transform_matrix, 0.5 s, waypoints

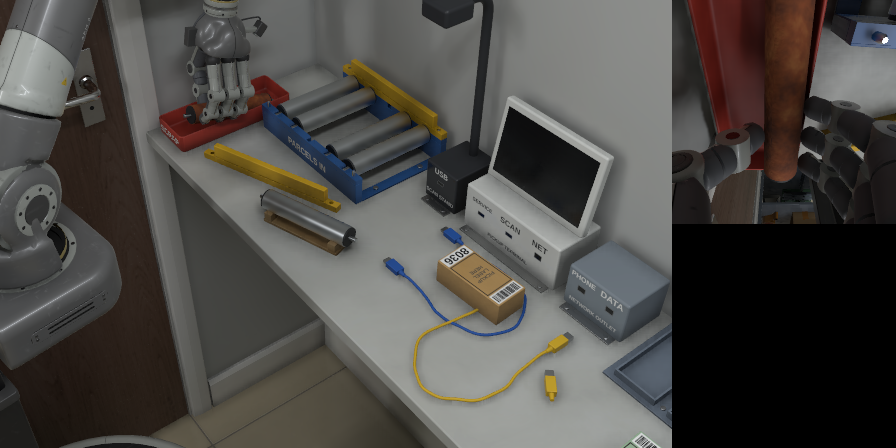R 545 208 63, -25 -2 -97, -12 -99 5, 33, tips 0 -30 175, 30 26 178, 0 26 178, -30 26 178. Camera -242 -946 978, 52 54 -66, 72 -70 -2
matrix: 0.961 -0.120 -0.249 0.545 -0.129 -0.991 -0.021 0.208 -0.244 0.053 -0.968 0.063; gripper: 0.033; thumb: 0.000 -0.030 0.175; index: 0.030 0.026 0.178; middle: 0.000 0.026 0.178; ring: -0.030 0.026 0.178

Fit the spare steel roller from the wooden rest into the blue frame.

matrix: 0.962 -0.237 -0.134 0.538 -0.236 -0.972 0.025 0.186 -0.136 0.008 -0.991 0.143; gripper: 0.037; thumb: 0.000 -0.032 0.175; index: 0.030 0.029 0.178; middle: 0.000 0.029 0.178; ring: -0.030 0.030 0.178
